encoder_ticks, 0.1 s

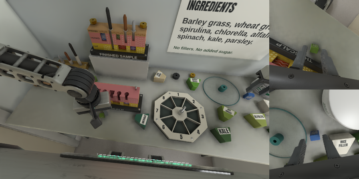R joints 98 73 -121 81 -83 66 18, 420 -492 59, 1 1 -100, -20 -98 -1, 41. L joints 86 47 -119 135 65 -70 -71, 269 157 36, 0 -1 -100, -27 96 -1, 34. Torso joints 422. Base. Head 5 57. Camera 110 6 481, 54 5 -84, 9 -100 0
3160,2882,668,2973,1099,2803,2249,41,3028,2580,695,3580,2782,1256,1241,34,422,0,0,2048,2105,2697

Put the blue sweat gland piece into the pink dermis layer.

3160,2881,668,2973,1099,2802,2249,41,3018,2578,689,3574,2768,1261,1243,34,422,0,0,2048,2105,2697
